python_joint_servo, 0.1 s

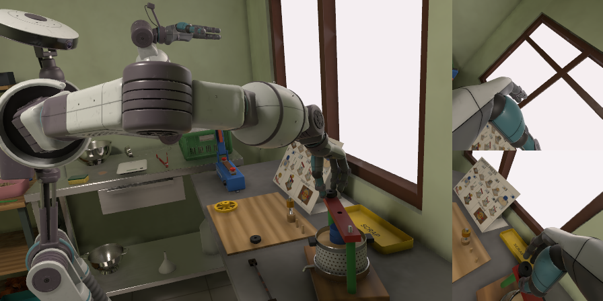R joints 121 66 -126 96 83 -37 21, 733 -432 220, 1 -1 -100, 97 24 0, 43, tips 21 26 153, 34 89 154, 9 89 154. L joints 74 16 -16 134 17 -110 112, 610 95 720, 71 -69 -17, -69 -72 3, 119, tips 21 14 152, 30 -130 154, 6 -130 154. Torso joints 556. Base. Camera 109 -1245 631, 35 90 -26, 92 -38 -11
right.servo_j([2.111, 1.148, -2.201, 1.682, 1.444, -0.647, 0.375])
right.gripper.move(0.043)
right.move_thumb(0.021, 0.026, 0.153)
right.move_index(0.034, 0.089, 0.154)
right.move_middle(0.009, 0.089, 0.154)
left.servo_j([1.294, 0.287, -0.286, 2.338, 0.303, -1.914, 1.947])
left.gripper.move(0.119)
left.move_thumb(0.021, 0.014, 0.152)
left.move_index(0.030, -0.130, 0.154)
left.move_middle(0.006, -0.130, 0.154)
torso.move(0.556)
base.move(0.000, 0.000, 0.000)

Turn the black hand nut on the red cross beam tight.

right.servo_j([1.999, 1.167, -2.054, 1.607, 1.718, -0.667, -0.095])
right.move_index(0.034, 0.090, 0.154)
left.servo_j([1.299, 0.286, -0.287, 2.338, 0.303, -1.915, 1.948])
